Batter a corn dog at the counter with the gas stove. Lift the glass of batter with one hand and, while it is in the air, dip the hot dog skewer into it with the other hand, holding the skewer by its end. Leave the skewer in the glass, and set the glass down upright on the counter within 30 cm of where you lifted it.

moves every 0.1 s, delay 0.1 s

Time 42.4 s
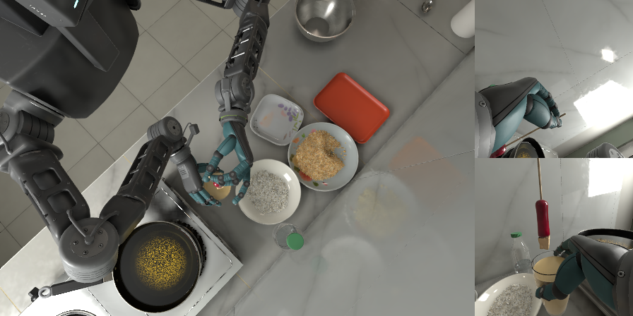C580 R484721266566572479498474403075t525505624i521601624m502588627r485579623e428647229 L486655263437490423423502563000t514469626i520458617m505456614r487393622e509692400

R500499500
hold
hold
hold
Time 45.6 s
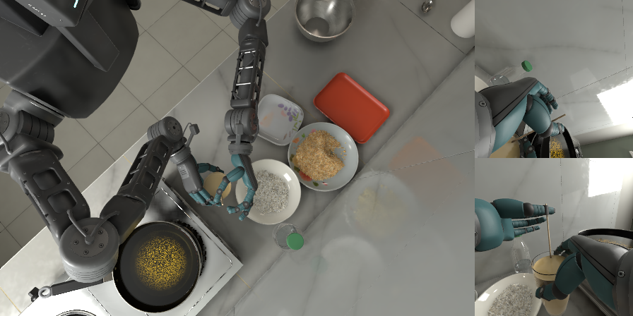C580 R484721266566572479498474403075t525505624i521601624m502588627r485579623e428647229 L491692252438500422424478561030t515479624i521433624m504436623r487393622e507695394

L501500501i500498500m500497501r500502500
L503500504i500499500r500505500
R500500500 L506500508i500499500r500507500
R500507500e506499507 L511499513r500508500
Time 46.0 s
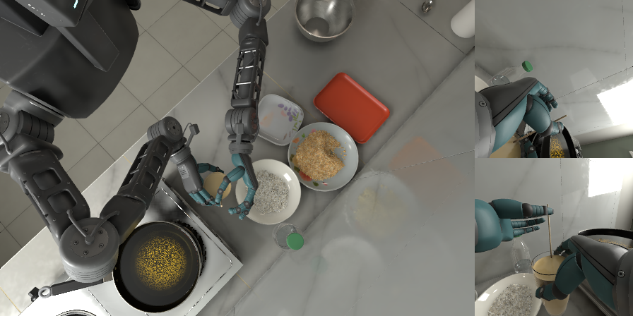C580 R484721266566572479498474403075t525505624i521601624m502588627r485579623e428647229 L492692252438500422424478561031t515477624i521431625m504431625r488396622e507695395

R500516500e512498512 L515498518501500499500r500509500
R500521500e512506511 L518498522504500496500r500509500
R500524500 L519496523507500494500r500509500
R500524500 L519495524509500494500r500509500
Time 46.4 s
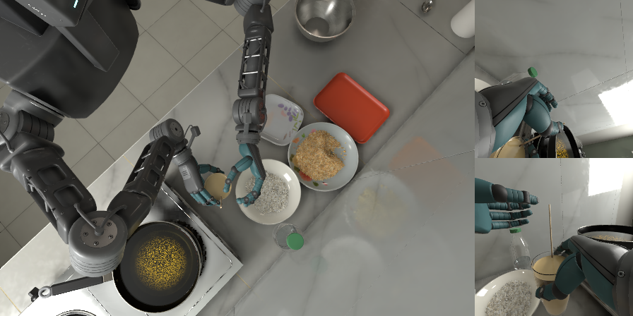C580 R484728266567572479497474403075t525505624i521601624m502588627r485579623e432648233 L498691260438503422423478560031t515476624i521430625m504430625r488407622e510688402

R500521500 L519494523509500493500r500509500
R499517500 L518494522508501493500r500509500
R499514499500501501500 L516494520508501494500r500509500e500438511
R500510499 L514494517507500495500r500509500e497442507
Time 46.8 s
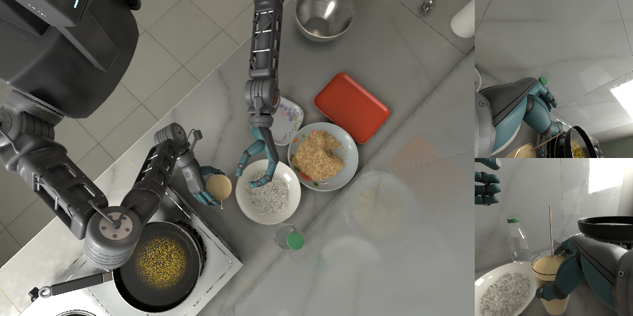C580 R484738266567572479498474403075t525505624i521601624m502588627r485579623e435655234 L506690270439519423421479558031t515476624i521430625m504430625r488419622e514666411

R500505500500500500500 L510495513505500496500r500508500e495453501
R499502500 L507496508504500497500e495465498
L504498505
L502499502501500499500
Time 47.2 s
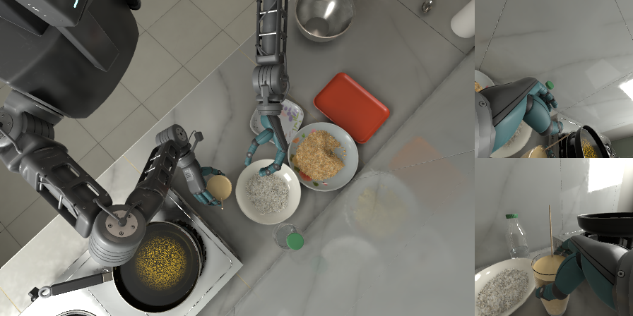C580 R484742266566572479497474403075t525505624i521601624m502588627r485579623e436657235 L511688276441529425420479555031t515476624i521430625m504430625r488429622e512646412

hold
hold
hold
R500499500
R500500500
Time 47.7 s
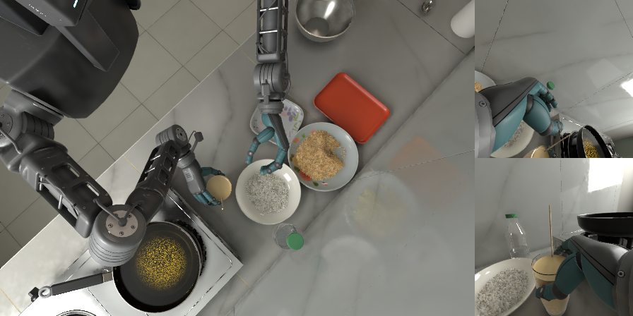C580 R484742266566572479497474403075t525505624i521601624m502588627r485579623e436657235 L511688277441530425419479555031t515476624i521430625m504430625r488430622e512643412

R500501500
R500501500
R500498500
hold
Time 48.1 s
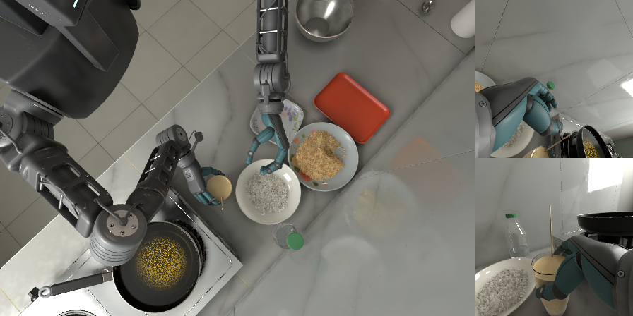C580 R484742266566572479497474403075t525505624i521602624m502588627r485579623e437658235 L511688277441530425419479555031t515476624i521430625m504430625r488430622e512643412

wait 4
R500499500
R500500500
hold
hold
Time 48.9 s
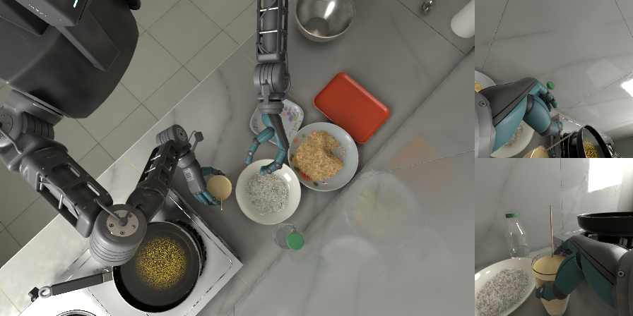C580 R484742266566572479497474403075t525505624i521602624m502588627r485579623e437658235 L511688277441530425419479555031t515476624i521430625m504430625r488430622e512643412

R500501499t489505501i500494501m502511497r503519498
Rt488483499i499503501m502522497r503528498
Rt487481497m503524496r503528497
Rt491482495i500502500m501511499r501514498
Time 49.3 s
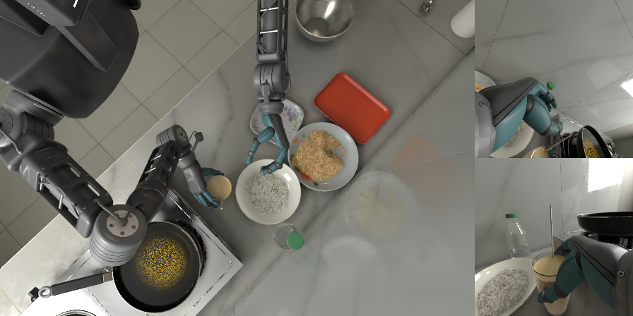C580 R484742265566572479497474403094t515495625i521604624m504604625r487602622e436658235 L512688277441530425419479555031t515476624i521430625m504430625r488430622e512643412

Rt500495498m500499500r500502500
Rt504501501m500495501
Rt504503502m500497501
Ri499497501r500499500
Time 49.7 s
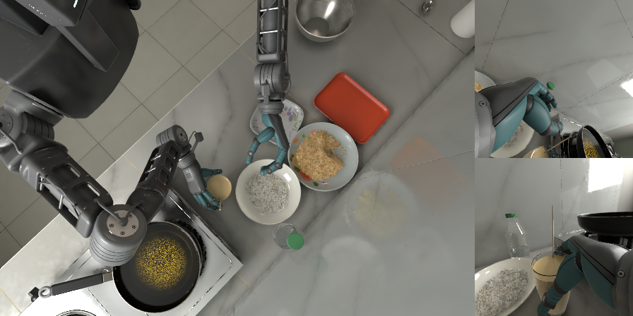C580 R484742265566572479497474403096t514486622i521605624m504607625r488608621e436658235 L511688277441530425419479555031t515476624i521430625m504430625r488430622e512643412

Ri499496501
Ri499495501
Ri500495501
Ri500495501
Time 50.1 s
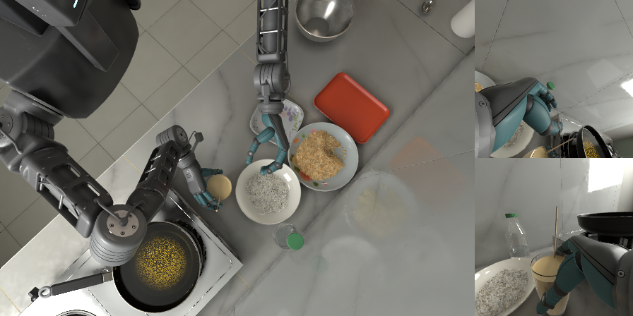C580 R484742265566572479497474403096t514487623i521601625m504607625r488607621e436658235 L511688277441530425419479555031t515476624i521430625m504430625r488430622e512643412

Ri500495501
Ri500495502
R499498501i499495502
R497494501i499494501
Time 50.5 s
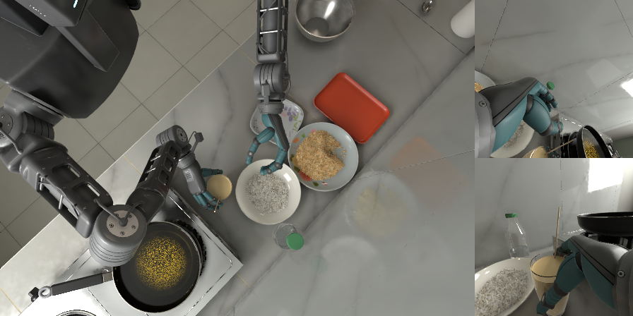C580 R484742265566572479497474403096t514487623i521599625m504607625r488607621e436658235 L511688277441530425419479555031t515476624i521430625m504430625r488430622e512643412

R495488501i499494501
R492482501i500497500
R490475500i501502500
R488469500i501510498
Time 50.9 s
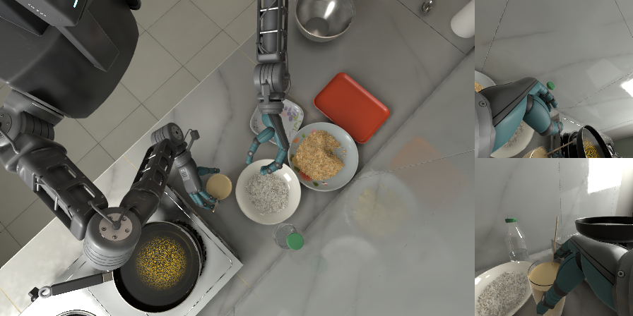C580 R481736266566572479497474403096t515487623i520593627m504607625r488607621e435655234 L511688277441530425419479555031t515476624i521430625m504430625r488430622e512643412

R487466500i501512498e492468500
R488465500e491464501
R490466500i500503499e486471496
R491469500e485476496
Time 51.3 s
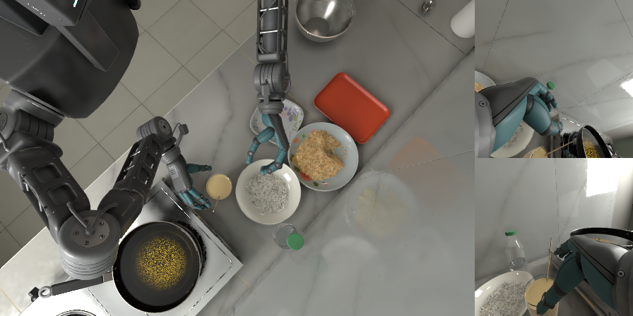C580 R476721266566572479497474403096t515487623i521604625m504607625r488607621e430642232 L512688277441530425419479555031t515476624i521430625m504430625r488430622e512644412

R493476500e490475503
R496484500e494478505
R498491500e497487504
R499496500
